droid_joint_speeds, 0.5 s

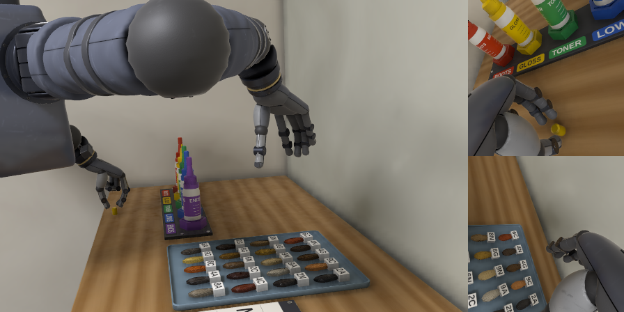R joints 91 94 -87 136 -105 60 -150, 406 -315 237, 0 0 -100, 96 30 0, 96, tips 15 -12 123, 21 106 124, 4 106 125, -13 107 122, -28 104 102. L joints 78 87 -124 133 12 -43 80, 363 321 34, 0 0 -100, -100 9 0, 20, tips 15 -29 125, 24 -64 126, 6 -64 126, -10 -40 66, -21 -39 59. Torso joints 764. Base. Camera -173 -949 395, 60 78 -18, 79 -61 -5

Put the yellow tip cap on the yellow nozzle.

[0.00, 0.00, 0.00, 0.00, 0.00, 0.00, 0.00, 0.00, 0.000, 0.000, 0.000, 0.000, 0.000, 0.000, 0.000, 0.000, 0.000, 0.000, 0.000, 0.000, 0.000, 0.000, 0.000, -0.07, -0.07, -0.02, -0.07, -0.12, 0.02, 0.12, 1.00, 0.000, -0.016, 0.000, -0.002, 0.022, 0.001, 0.000, 0.021, 0.000, 0.000, 0.000, 0.000, 0.000, 0.000, 0.000, 0.000, 0.000, 0.000, 0.000]
